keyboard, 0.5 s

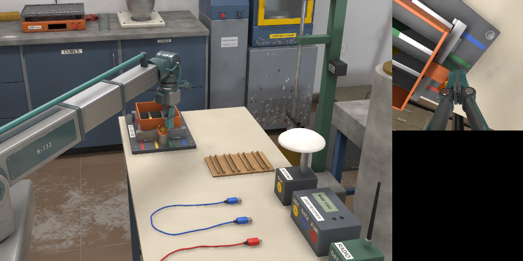R -94 714 1570, 0 100 0, 74 0 -67, 0. Base. Camera 804, 0 43 90, 100 0 0

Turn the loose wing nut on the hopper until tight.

> a49 f1 w17 q21
